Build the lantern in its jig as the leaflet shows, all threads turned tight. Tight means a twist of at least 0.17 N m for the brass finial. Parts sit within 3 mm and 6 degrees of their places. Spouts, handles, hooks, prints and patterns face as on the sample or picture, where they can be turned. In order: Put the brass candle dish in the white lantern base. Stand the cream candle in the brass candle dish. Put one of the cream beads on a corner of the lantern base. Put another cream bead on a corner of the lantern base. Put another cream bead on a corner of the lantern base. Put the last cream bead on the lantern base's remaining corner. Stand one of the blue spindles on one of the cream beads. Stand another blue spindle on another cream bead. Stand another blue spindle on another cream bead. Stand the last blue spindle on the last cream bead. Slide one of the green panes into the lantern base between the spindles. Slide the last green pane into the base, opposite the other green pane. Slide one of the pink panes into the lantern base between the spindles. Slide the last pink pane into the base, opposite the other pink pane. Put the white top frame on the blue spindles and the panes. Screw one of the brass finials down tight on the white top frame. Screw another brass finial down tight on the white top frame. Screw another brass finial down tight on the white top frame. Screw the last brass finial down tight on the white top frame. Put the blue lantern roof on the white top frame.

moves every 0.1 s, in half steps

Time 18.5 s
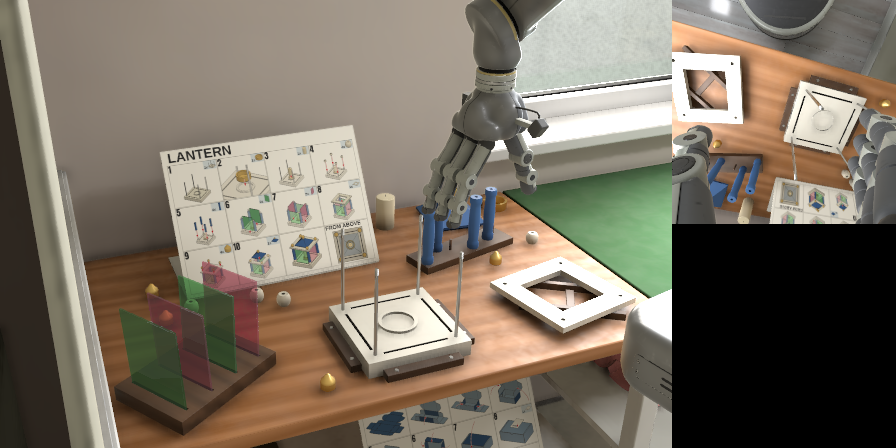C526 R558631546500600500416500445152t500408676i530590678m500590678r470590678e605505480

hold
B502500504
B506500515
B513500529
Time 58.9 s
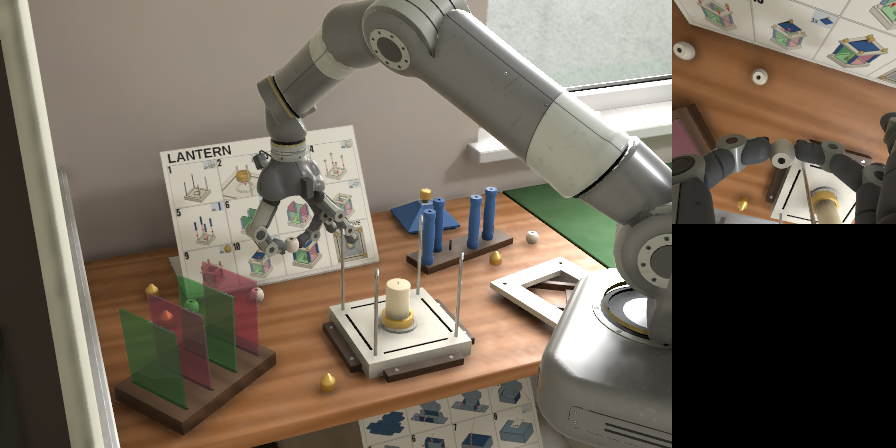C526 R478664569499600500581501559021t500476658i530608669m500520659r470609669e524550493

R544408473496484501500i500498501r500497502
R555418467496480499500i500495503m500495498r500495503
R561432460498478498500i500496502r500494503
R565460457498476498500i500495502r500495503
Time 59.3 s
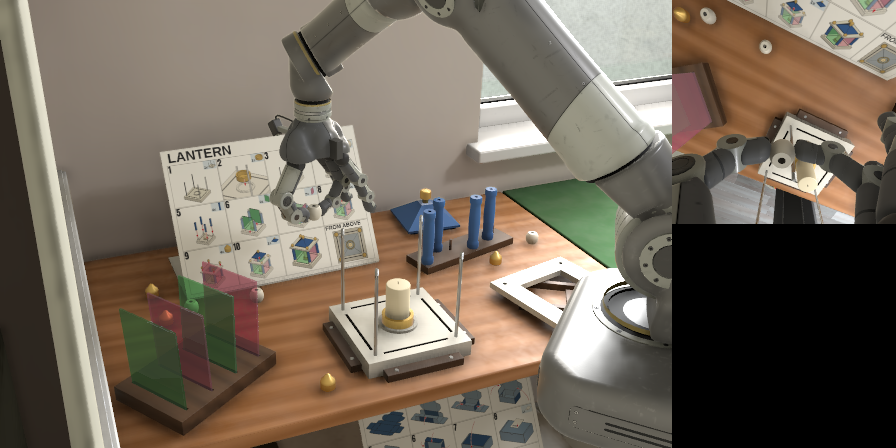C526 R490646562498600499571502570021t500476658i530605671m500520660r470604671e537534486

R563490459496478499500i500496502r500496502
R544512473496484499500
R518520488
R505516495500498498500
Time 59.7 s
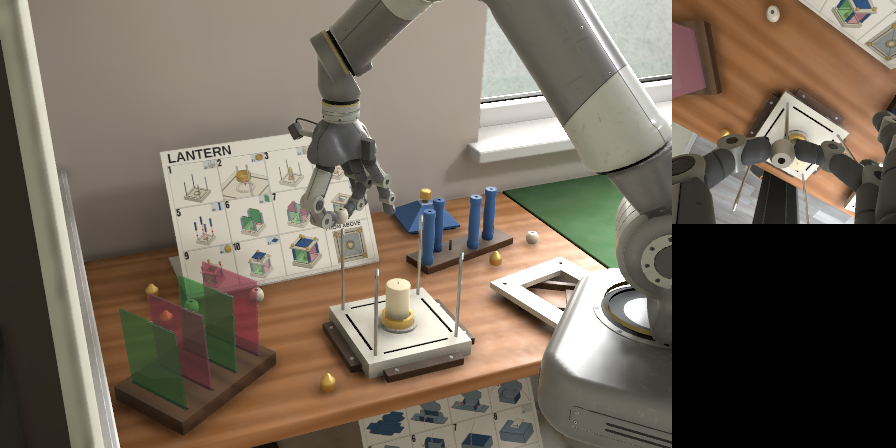C526 R499647555498600497563504578021t500476658i530601673m500520659r470601673e544528484

R502506500t500502500i500503499m500497499r500503498
Ri500505497r500506497
Ri500506496r500507496
Ri500505497r500506497
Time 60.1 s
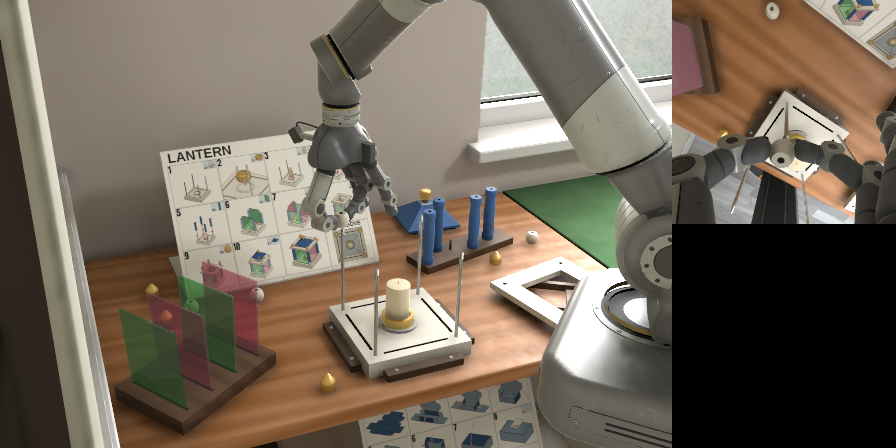C526 R499647555499600497562503578021t500475658i530605671m500520660r470605671e543528484

hold
Ri500503498r500503498
R500504502498500502500
R503508506
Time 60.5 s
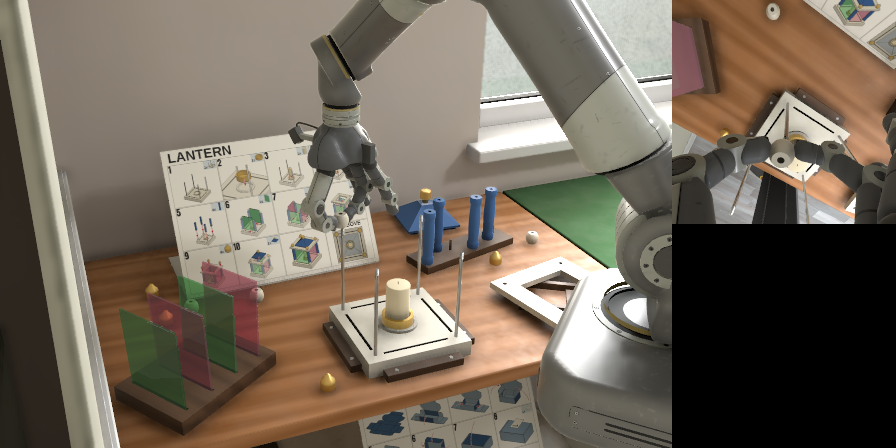C526 R499648556498600496562504578021t500475658i530609668m500520660r470609668e543528484

R503510506498500502500
R500510502
R500508498
R500506498
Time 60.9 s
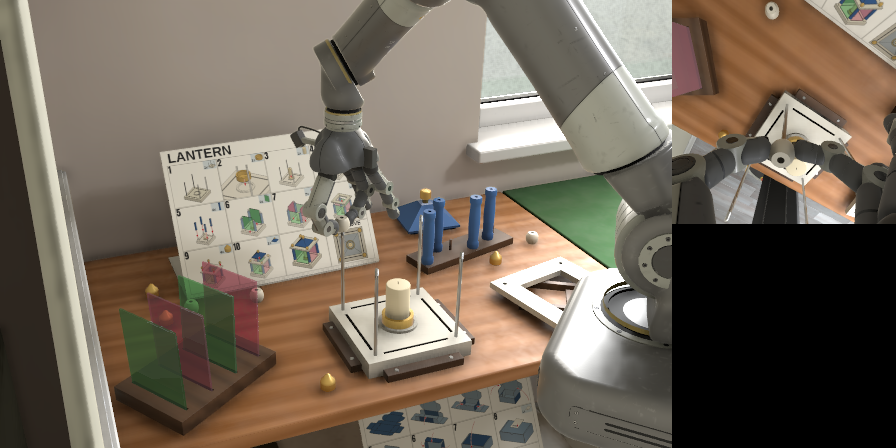C526 R500650556498600496562505578021t500475658i530610668m500520660r470610668e543529486

R500504500
hold
hold
hold
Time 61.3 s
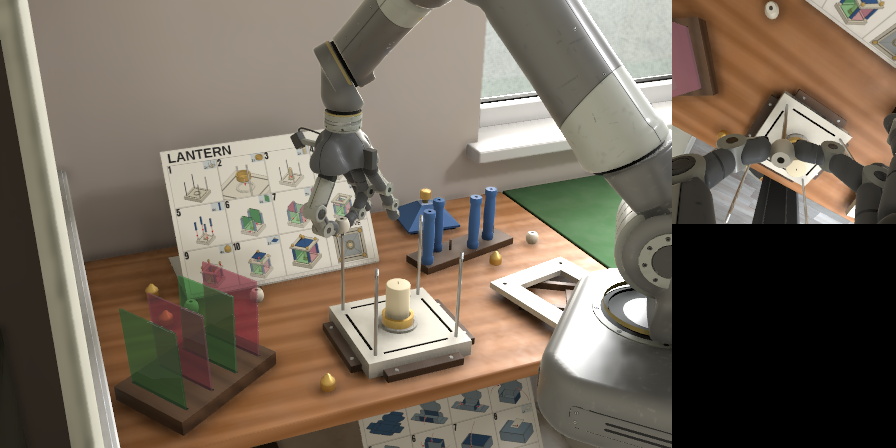C526 R500650556497600496562505578021t500475658i530610668m500520660r470610668e543529486

R500508500
R500520500t500503498i500500501r500499501
R500528500i500499501
R500532500498500498500i500498501r500498501
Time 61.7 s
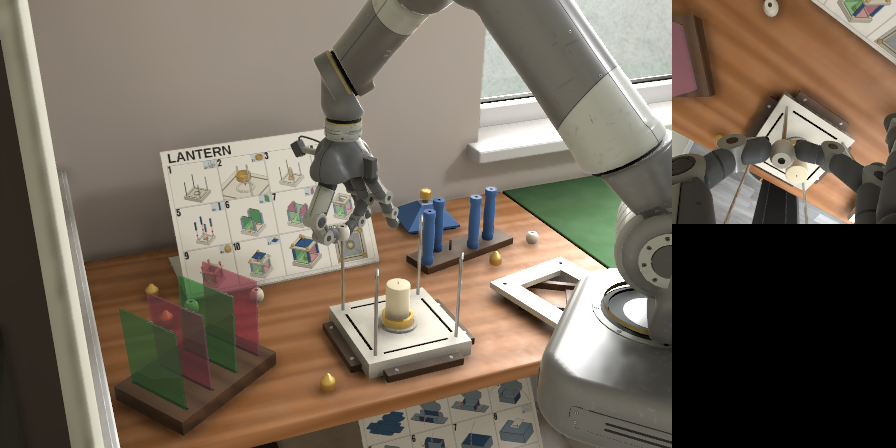C526 R500654556498600496562505578021t500476658i530610668m500520660r470609668e541531487

R502534500492500489500i500498501r500498501
R500534500488500480500
R498534500485500474500
R500534500482498473500
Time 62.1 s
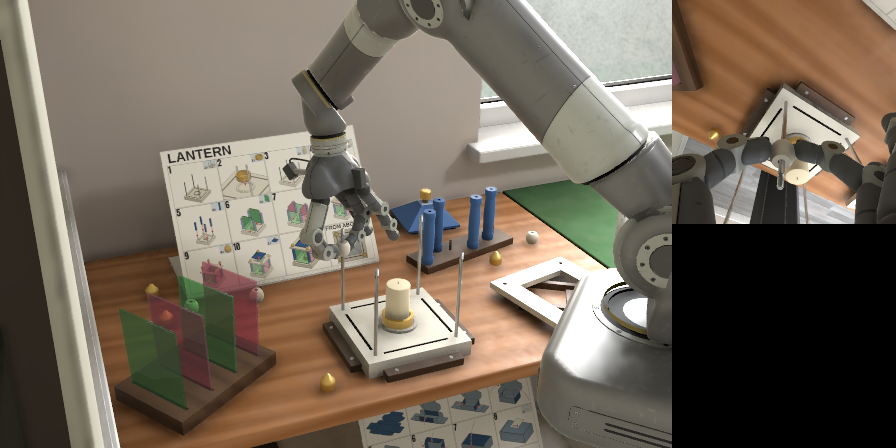C526 R500662556513598486563503578021t500476658i530608669m500520660r470608669e532540492

R500534500481498473500t500502499i500499501
R500534500480500471500m500496498r500499501
R500534500480500471500i500498501
R500536500482498473500t500503499i500497502m500495498r500497502
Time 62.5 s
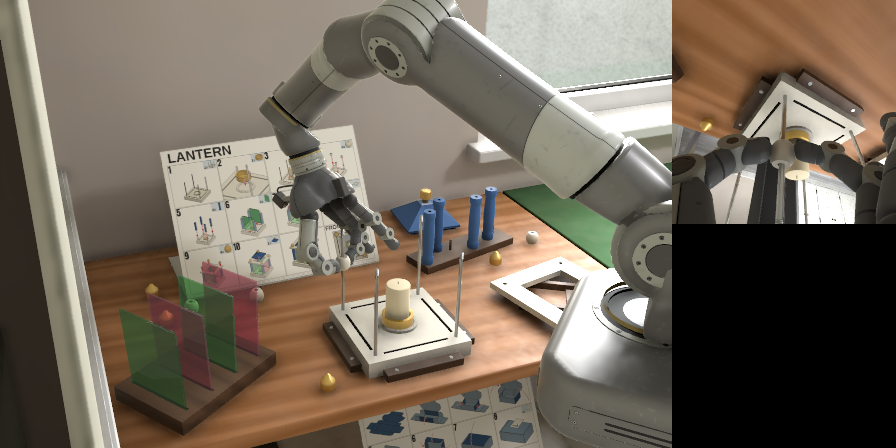C526 R500669556533590472563501578020t500476657i530607670m500519659r470607670e523556500

R500540500486498478500i500496502r500495503
R502544500489500484500t500504499i500494503m500494498r500493504
R502548500492500491500t500503499i500494503m500495498r500493504
R500552500i500494503
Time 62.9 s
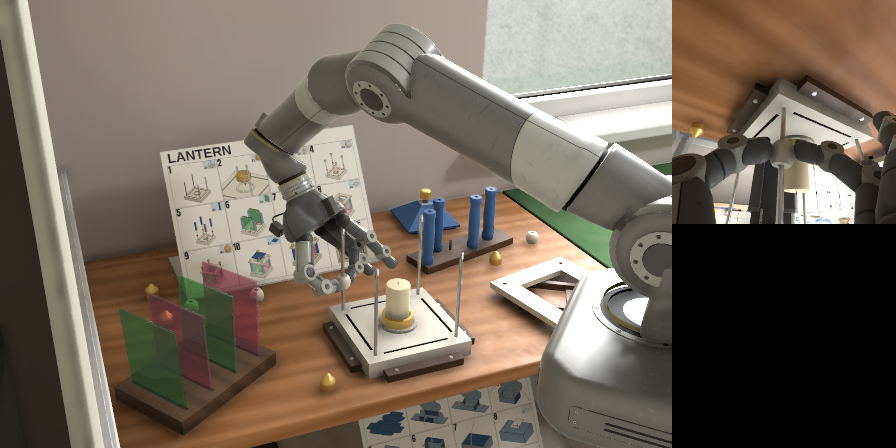C526 R501679555543584465562500578019t500477657i530601673m500519659r470600674e518571507

R500548500
R502540500i500496502m500494498r500497501
R500530500t500504499m500493497
R500520500t500502499m500496498
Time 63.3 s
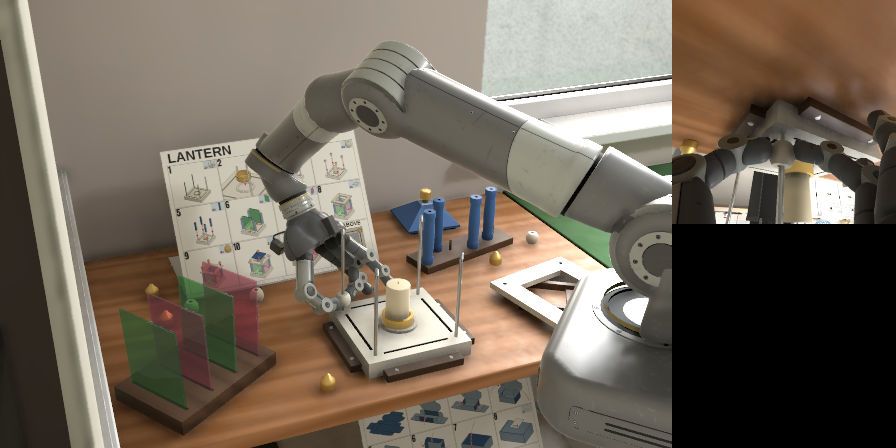C526 R501687555543584465562501578019t500477657i530597675m500519659r470596675e516577509

Rt500503499m500495498
R502502500t500501500i500503498m500497499r500503498
Ri500506497r500506497
Ri500507496r500507496
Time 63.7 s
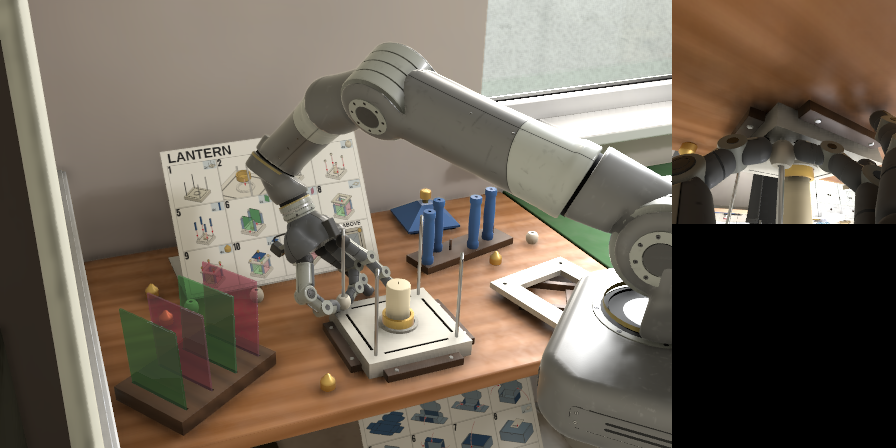C526 R501688555542584466562501578019t500476658i530600674m500519660r470600674e516577509

Ri500507497r500507497
Ri500502499m500498499r500503499
R500498500t500501500i500498501m500499500r500498501
Rt500499500i500495502m500501500r500495502
R500500500t500497500m500502500
Rt500496500m500504500r500498501
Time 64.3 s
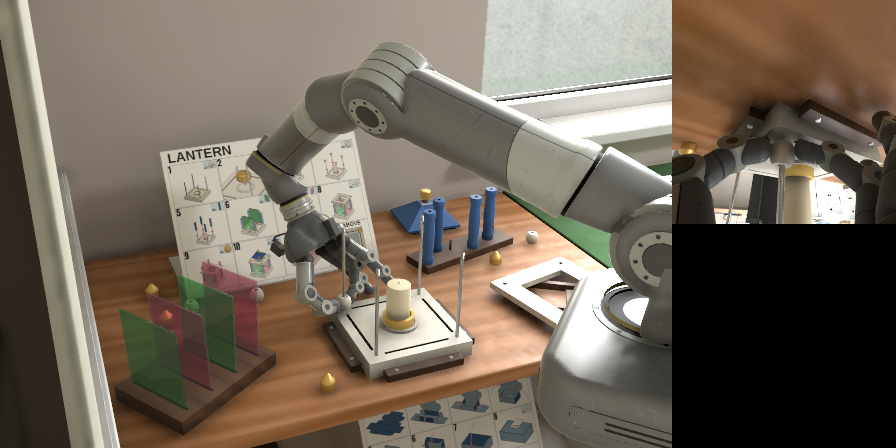C526 R501688555542584466562500578022t500475658i530600673m500520660r470600673e516577509

Rt500494500i500503499m500506500r500503499
Rt500489500i500512493m500513500r500512493
Ri500515491r500516490
Rt500493500i500516489r500516489
